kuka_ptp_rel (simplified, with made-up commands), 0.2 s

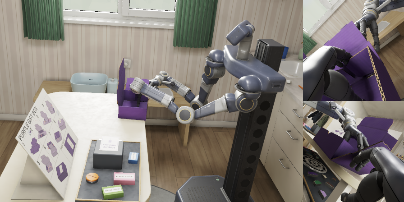R joints 75 25 -32 87 100 -91 -72, 437 -317 845, 51 58 -64, 42 48 77, 56, tips 15 11 124, 24 83 126, 6 82 125, -9 40 66, -21 39 60. L joints -18 69 -29 38 79 -75 -65, 510 -223 875, -3 -36 -93, 17 92 -36, 96, tips 17 18 120, 21 -103 125, 4 -100 125, -13 -102 121, -27 -99 105. Torso joints 433. Base. Camera 865 1623 1747, -21 -88 -43, -98 20 7

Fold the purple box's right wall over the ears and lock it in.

R: PTP_REL {A1 0.06, A2 -0.06, A3 0.02, A4 0.06, A5 0.01, A6 -0.07, A7 -0.02}
R: GRIP(56.4)
L: PTP_REL {A1 -0.06, A2 1.51, A3 0.23, A4 0.12, A5 -0.10, A6 -0.90, A7 1.34}
L: SET_thumb({thumb_x -1.3, thumb_y -4.7, thumb_z 1.6})
L: SET_index({index_x -0.1, index_y 0.9, index_z 0.4})
